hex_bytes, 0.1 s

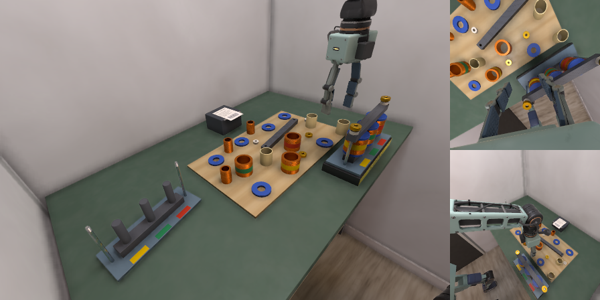R 302 273 581, 0 100 -1, 91 1 41, 72. Base. Camera 1276, -5 57 82, 100 9 0

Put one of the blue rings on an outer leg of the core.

8C98AE8958037FE80A79E800800800
